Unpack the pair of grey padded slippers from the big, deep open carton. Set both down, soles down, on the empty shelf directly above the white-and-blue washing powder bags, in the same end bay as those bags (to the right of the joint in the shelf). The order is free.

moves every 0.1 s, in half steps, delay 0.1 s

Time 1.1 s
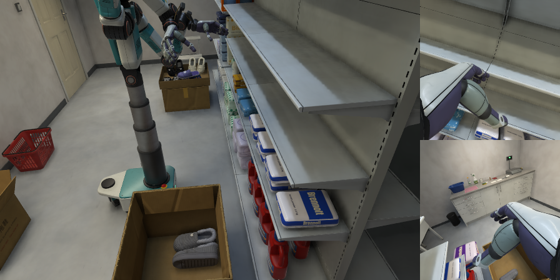C534 R472573518561564454440500420093t515490622i521603619m504605623r487605619l472601598e411489529 L509585637558552437420520444093t515510622i521397619m504395623r487394619l472399598e428629695

hold
Rt500498500i500502499
Rt500491498i500510495m500506497r500503499
Rt499482493i500519488m500514492r500507496l499506496
Rt500478487i500520485m500521486r500519488l499511492
Rt501482485i500516485m500519485r500520485l498517485
Rt499491491i500509490m500511490r500516487l498515485
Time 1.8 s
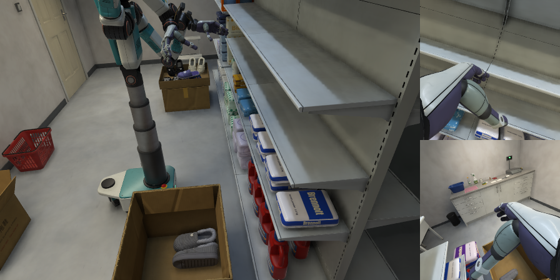C534 R472573518561565454440500420093t514473616i521621609m504619615r487614615l471607595e411489529 L509585637558552437420520444093t515510622i521397619m504395623r487394619l472399598e428629695

Rt500496495i500505495m500506493r500507493
Rt500499498r500505495l499504494
Ri500501500m501500500r500501499
R500502494501502496500t500503501i500496504m500495505r500494505l502496505e495512482 L500502500
R499508483505506488500t500507504i500492507m500491508r500490509l503492509e488532457 L500506500
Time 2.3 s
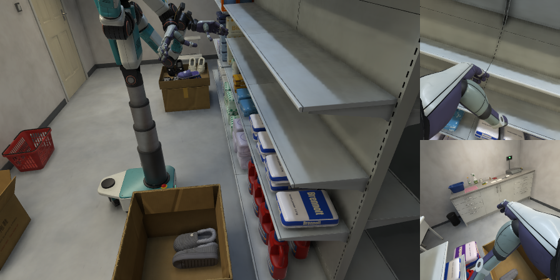C534 R472573518561564454440500420093t515463605i521631599m504631604r487631601l469622579e411489529 L509585637558552437420520444093t515510622i521397619m504395623r487394619l472399598e428629695

R500516470509508481500t500509508i500490509m500490509r500488510l503490511e480548436 L499512499
R501522463512510475500t500510508i500489508m500489508r500495504l501496504e474560427 L499516499
R503524459514514470500t500510507i500494505m500495504r500495503l500497503e470560435 L497522500
R504526457517516467500t500505503i500494504m500496503r500497502l500498502e467552450 L499528501
R504528455516516465500 L500532500
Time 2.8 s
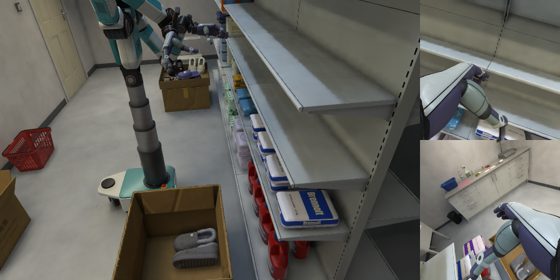C534 R473577510569556454435519426093t515475614i521618610m504617615r487619611l471613589e405502513 L509589637558552437420520444093t515510622i521397619m504395623r487394619l472399598e425631696

R502530453516516465500t500501499 L500536500
R501530455517518467500t500500499 L500538500
R501530455517518467500t500504502i500497502m500498501 L499540501
R501532455517516467500t500501500i500500501m499500500 L499536501
R500534456517516467500i500501500m500501500 L500532500
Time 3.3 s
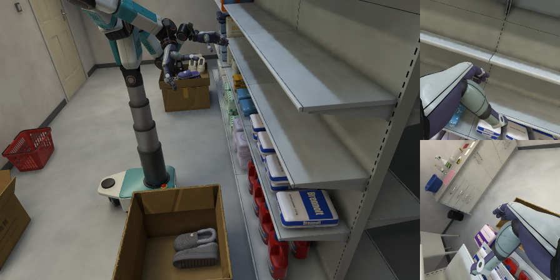C534 R474586496577538450437554444093t515480617i521613613m504615617r487616613l472611591e397512504 L509601637558552437420520444093t515510622i521397619m504395623r487394619l472399598e417634697

R500536456517518467500i500501499 L499528499
R500538456518518468500 L500522500e486502509
R498540455520518467500 L499518501
R497542453520518467500 L499512501
R494548454520518469500m500499500 L500506500
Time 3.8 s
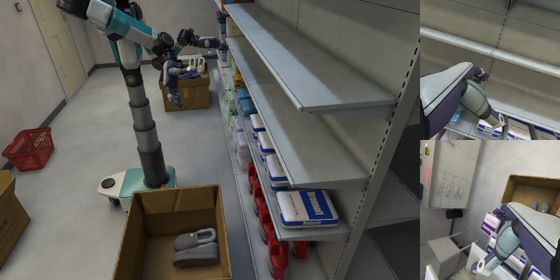C534 R474596483578522442452581466093t515480616i521614613m504616617r487616613l472611591e391520500 L509607637558552437420520444093t515510622i521397619m504395623r487394619l472399598e412636699

R494552454521518471500 L500502500
R491560454521518471500
R485570454523518472500
R477580457526518475500
R472590463530516479500
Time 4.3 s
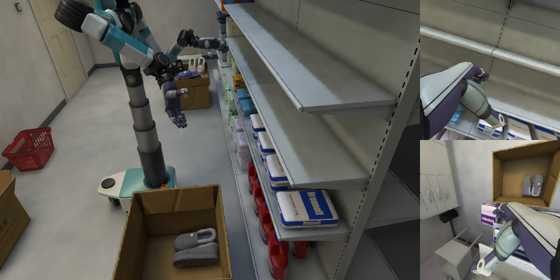C534 R472611471573514433471595488093t515480616i521614613m504615617r487616613l472611591e388528496 L509608637558552437420520444093t515510622i521397619m504395623r487394619l472399598e411636699

R469594474533516482500
R468592487536514484500e493538490
R470586500538512486500
R473578508538510486500
R475574518539508490500
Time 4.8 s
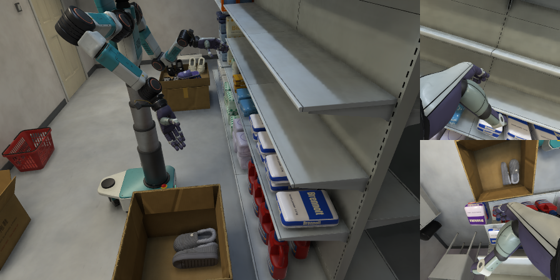C534 R463639465566526429491596526093t515480616i521614613m504615617r487616613l472611591e387538494 L509608637558552437420520444093t515510622i521397619m504395623r487394619l472399598e411636699

R477570525541506491500
R479566532541506491500
R479562538541504491500
R481564542541504494500
R482566546540504498500
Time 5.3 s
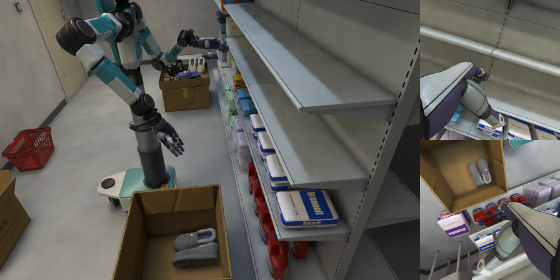C534 R458658474565545439501580561093t515480616i521614613m504615617r487616613l472611591e385546492 L509608637558552437420520444093t515510622i521397619m504395623r487394619l472399598e411636699

R482570552540506504500
R485572557540508510500
R488574560539508514500
R491576563536508517500
R494574563534508523500
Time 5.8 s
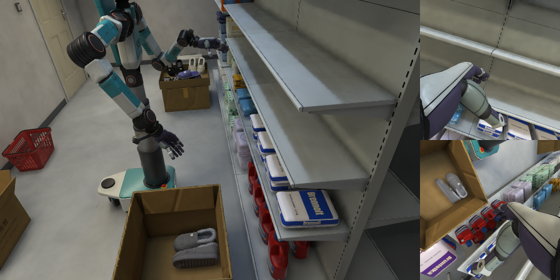C534 R454679489557569457502552585093t515480616i521614613m504615617r487616613l472611591e391558492 L509608637558552437420520444093t515510622i521397619m504395623r487394619l472399598e411636699

R496572564531506528500
R494572563528506529500
R500566557525506529500
R501556550521506527500
R503544541517506523500
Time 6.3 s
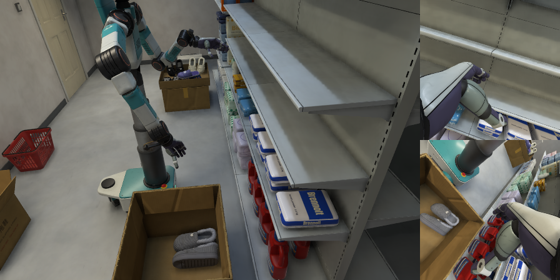C534 R452699507535591476497527596093t515480616i521614613m504615617r487616613l472611591e410571495 L509608637558552437420520444093t515510622i521397619m504395623r487394619l472399598e411636699

R503534532512504519500
R502526524509502514500
R502514515506500508500
hold
R499500501
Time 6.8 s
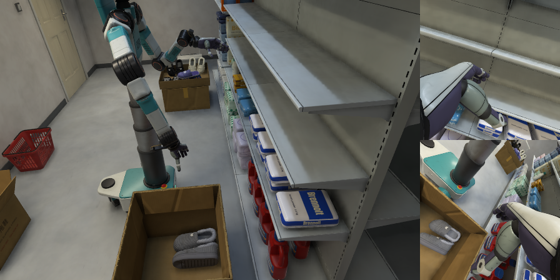C534 R453706514521596484496517598093t515480616i521614613m504615617r487616613l472611591e421579500 L509608637558552437420520444093t515510622i521397619m504395623r487394619l472399598e411636699

hold
hold
R500500500 L500502500
R500506500e491510498 L500506500e500506500
R500514500e489518498 L499512499e501514501
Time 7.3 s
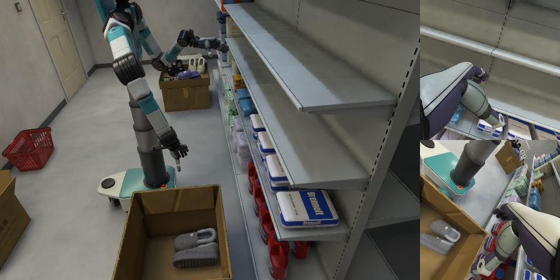C534 R452707514521596484496517598093t515480616i521614613m504615617r487616613l472611591e421580500 L509608637558552437420520444093t515510622i521397619m504395623r487394619l472399598e411636699

R499520499e491522498 L499520499e501522501
R500524500e494526497 L499524501e501528499
R500530500e494532497 L500530503e501534499
R500536500e496538499 L500536500e503538500
R499542499e497544500 L500544500e500542500
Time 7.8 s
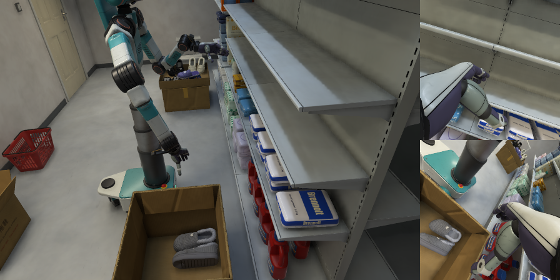C534 R452714514521596484497517598093t515480616i521614613m504615617r487616613l472611591e419587499 L509615637558552437420520444093t515510622i521397619m504395623r487394619l472399598e411642699

R500548500e499548501 L500548500e496544499
R499550499e500552503 L500550500e494544500
R500546500e499548501 L500546500e497542500
R499540501e499542499 L499542501e500542500
R499538501e500538497 L499538501e503542500
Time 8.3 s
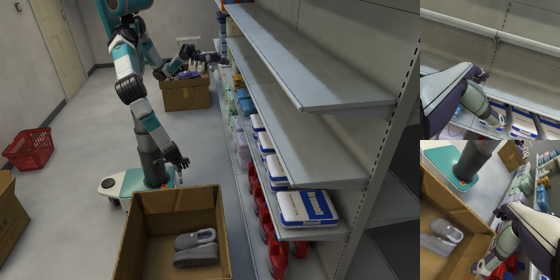C534 R452727514521596484497517598093t515480616i521614613m504615617r487616613l472611591e419600499 L510629637558552437420520444093t515510622i521397619m504395623r487394619l472399598e411654699

R500538500e499540499 L500538500e504542498
R500540500e499540499 L500540500e503542497
R499542499e499542499 L499542499e501544499
R500542500e500542500 L499542499e501544499
R500540500e501540499 L500540500e503542500
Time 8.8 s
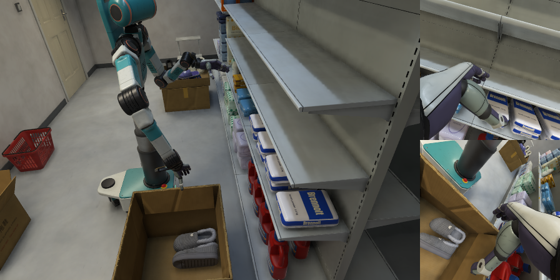C534 R452739514521596484497517598093t515480616i521614613m504615617r487616613l472611591e418611499 L509640637558552437420520444093t515510622i521397619m504395623r487394619l472399598e411666699

R500540500e501540499 L499542501e503542500
R499540501e500540497 L499540501e503544500
R499542501e500542497 L500542500e503544497
R499540499e500542497 L500540500e504544498
R499542499e501542499 L500542500e503544500
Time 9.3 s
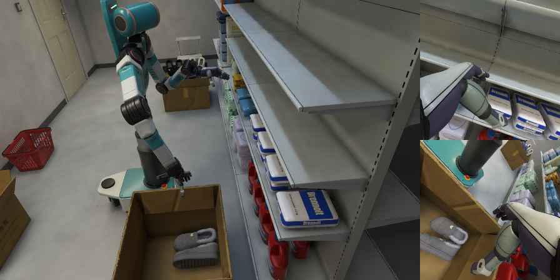C534 R452749514521596484497517598093t515480616i521614613m504615617r487616613l472611591e419623498 L509651637558552437420520444093t515510622i521397619m504395623r487394619l472399598e411678699

R499540501e501542499 L500542500500500503500e504544498
R500540500e501540499 L500540500e504542498
R500538500e501538499 L499538501500500500500e501542499
R499542501e503542500 L499540501e499544499
R500540500e503542500 L500540500e500544500
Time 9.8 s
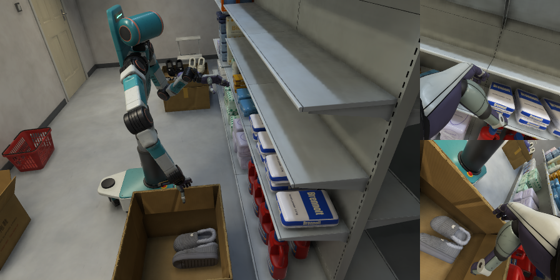C534 R452762514521596484497517598093t515480616i521614613m504615617r487616613l472611591e419634498 L509663637557553437420520444093t515510622i521397619m504395623r487394619l472399598e412690698

R500538500e504538498 L500540500e503542500
R500536500e503536497 L500538500e503542500
R499540501e503540500 L500540500e501542499
R497540500e503540500 L500540500e501542499
R499538499500500503500e503538497 L499538499e503542500
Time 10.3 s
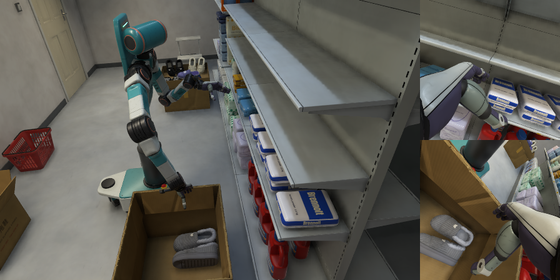C534 R452773514521596484496517598093t515480616i521614613m504615617r487616613l472611591e420645498 L510675637557553437420520444093t515510622i521397619m504395623r487394619l472399598e412702698

R500538500e503538497 L500538500e503542500
R500540500e504540498 L500540500e501544499
R500540500e504538498 L499540501e501544499
R500538500e504538498 L499538501e501544499
R500538500e504536498 L500536500e504544498
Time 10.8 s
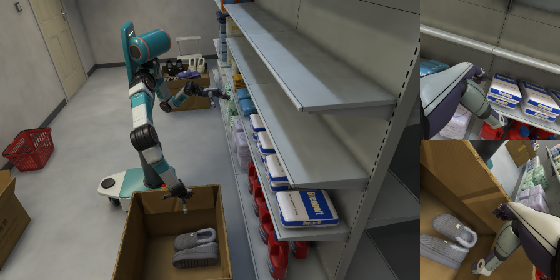C534 R452784514520597484496517598093t515480616i521614613m504615617r487616613l472611591e421656497 L509686637557553437420520444093t515510622i521397619m504395623r487394619l472399598e413714698

R500540500e504538498 L500538500e504544498
R500542500e504540498 L500542500e501544499
R500540500e504538498 L500540500e501544499
R500538500e504536498 L499538499e503544497
R500540500e504538498 L499540499e501544499
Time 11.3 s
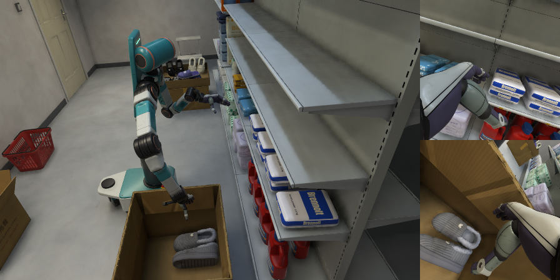C534 R452795514520597484496517598093t515480616i521614613m504615617r487616613l472611591e422667497 L509697637557553437420520444093t515510622i521397619m504395623r487394619l472399598e413726698

R500540500e504538498 L500538500e501544499
R501534501500500497500e506534497 L500534500e504542498
R500528500e504528496 L499528501e508542497
R500522500e504522496 L500522500e511538497
R503516500e503516497 L501516499e508526497
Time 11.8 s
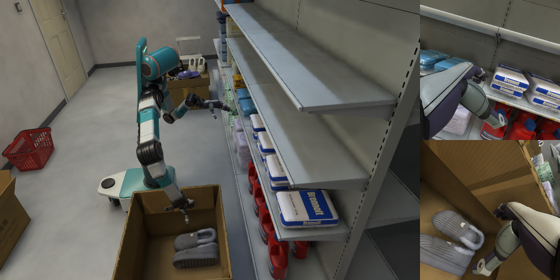C534 R452805514521596484496518598093t515480616i521614613m504615617r487616613l472611591e424676496 L509706637557553437420520444093t515510622i521397619m504395623r487394619l472399598e415738697

R503510500e500512500 L501510499500500497500e501514499
hold
L500502500
hold
hold
hold
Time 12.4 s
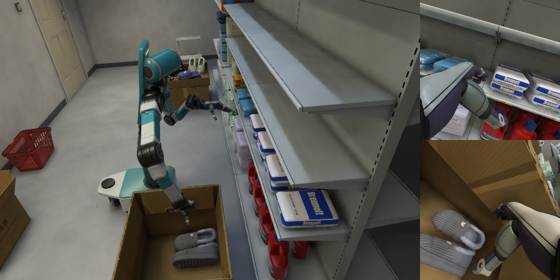C534 R452806514521596484496517598093t515480616i521614613m504615617r487616613l472611591e424678496 L510708637558552437420521444093t515510622i521397619m504395623r487394619l472399598e416742696

R499508501e500510500 L500510497e457524420
R497524500e500524500 L503532500500500503500e434542380
R494540500e503538500 L504558501500500506500e459544427
R496546502e504546501 L504574504499500507500e481544482
R500552500499500501500e506550503 L504582501499498510500e486542501
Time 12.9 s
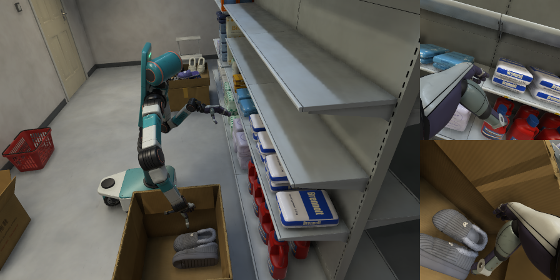C534 R451813514521596484496517598093t515480616i521614613m504615617r487616613l472611591e424684496 L510717637556554437419518444093t515510622i521397619m504395623r487394619l472398598e407749681

R500546500e507546501 L504572498500498508500e490538502
R499538499500502500500e506538500 L504562498500500506500e494536500
R499536499e507536498 L503558500500500506500e497538500
R501536499e508536500 L501558501499500507500e499540499
R501538501e508538500 L501562501499500507500e497540500
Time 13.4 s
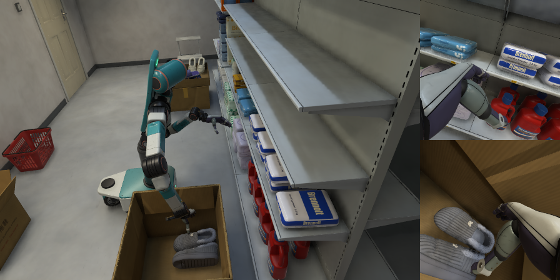C534 R451824514520597483497518598093t515480616i521614613m504615617r487616613l472611591e426695496 L511735637553557437419513443093t515510622i521397619m504395623r487394619l472398598e404760681

R501538501e508538500 L500562500499500507500e494540500
R501538501e508536500 L500560500499500507500e496538499
R503528500e510528498 L500546500500500506500e501538499
R504514501500500497500e508514497 L500526500500500503500e506528497
R503502500e501504499
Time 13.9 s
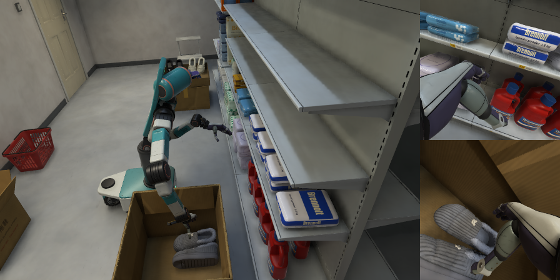C534 R452835514520596483497518598093t515480616i521614613m504615617r487616613l472611591e428705496 L511752637549560437418507443093t515510622i521397619m504395623r487394619l472398598e404770681

hold
hold
hold
R499504501r500499501
R498516509t500501501m500499500l500499501
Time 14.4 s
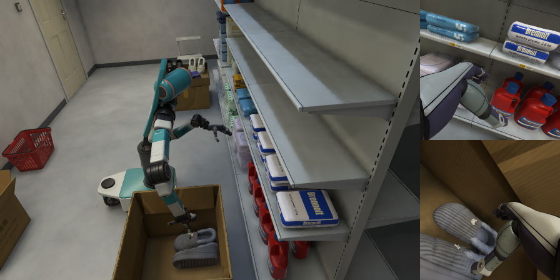C534 R452834514521596483497518598093t515480616i521614613m504615617r487616613l472611591e428705496 L511752637549560437418507443093t515510622i521397619m504395623r487394619l472398598e404772680

R497530519t500506503i500498501m500498501
R497540524t500500501i499500500m500500501
R494548527501502501500t500504502i500498501m500499501
R494558530t500498499i500500501m500501500
R496566528500502500500i501500500
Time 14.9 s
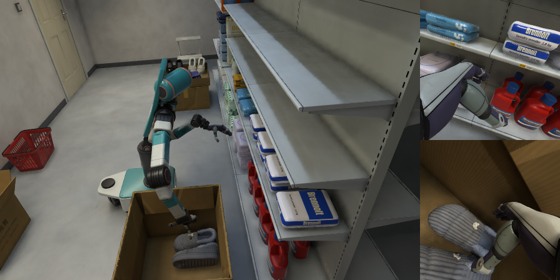C534 R452845520521597484498517599093t514483618i521613613m504614618r488615614l472610592e427714498 L512752637548560437418506443093t515510622i521397619m504395623r487394619l472398598e404772680

R497572521
R496576513
R499576507
R502572504
R501562499
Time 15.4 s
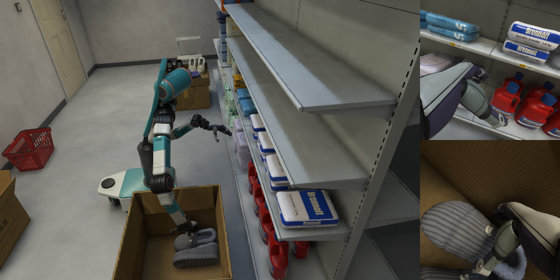C534 R451865524521596484498517599093t514481617i522613613m504615618r488615614l472610592e425735508 L511752637549560437418507443093t515510622i521397619m504395623r487394619l472398598e404772680

R501554499m500500499
R504546496
R504538496t501500500
R504530498
R501524501
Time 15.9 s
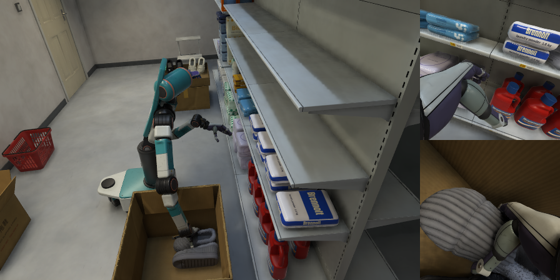C534 R452878523521596483498518598093t514480617i522613613m504614617r488615614l472610592e428750521 L511752637549560437418507443093t515510622i521397619m504395623r487394619l472398598e404772680

R501516501
hold
hold
Ri499500500
Rt502501500
hold
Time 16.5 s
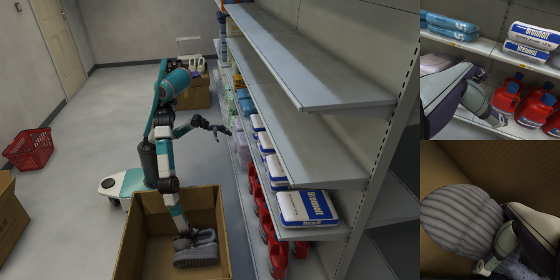C534 R452880522521596482498518598093t514480617i521613613m504614617r488615614l472610592e429753525 L511752637549560436418507443093t515510622i521397619m504395623r487394619l472398598e404772680

hold
Rt502500500
Rl500500499 L500498500
Ri500500501
Rt502500500i501500501 L501500499
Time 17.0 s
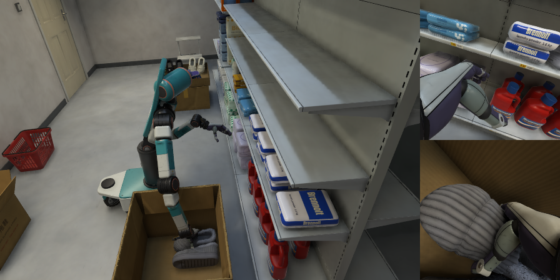C534 R452880522521596482498518598093t515481617i521613613m504614617r488615614l472610592e429753525 L511752637549560437418507443093t515510622i521397619m504395623r487394619l472398598e404772680

hold
Rl500500501
hold
Ri500498500l500499501
Rt501500500i500492504m500498502r500494503l500496503
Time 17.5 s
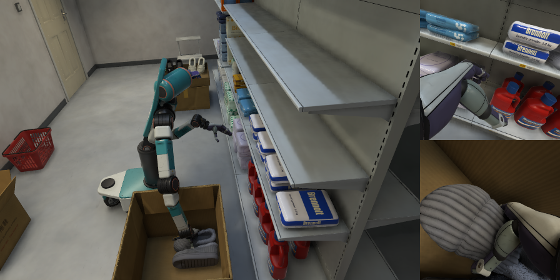C534 R452880522521596482498518598093t515481617i522614613m504614617r488615614l472611592e429753525 L512752637548560436418507443093t515510622i521397619m504395623r487394619l472398598e404772680

Ri500490505m500494504r500491505l500494505
Ri500489506m500491505r500489505l500492506
Rt501500500i500498501m500490504r500489503l500491506
Ri500502498m500489502r500489501l500491505
Ri500502498m500490501r500495500l500492504
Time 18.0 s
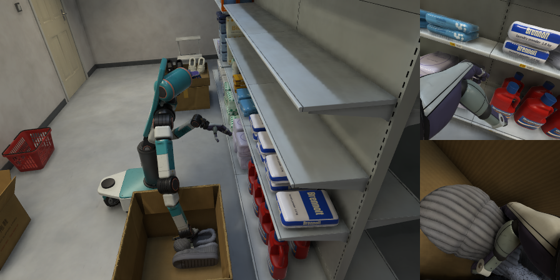C534 R452880523521596483498518598093t515480616i521609617m504604622r488602619l472602598e429753525 L512752637548560436418507443093t515510622i521397619m504395623r487394619l472398598e404772680

Rt500504502i500492503m500499501l500496502
Rt501512504i500487505m500499501r500498500l500505497
Rt501519505i500485505m500496501
Rt501519504i500488504
R501498501t501515503i499489503m500494500r500497501
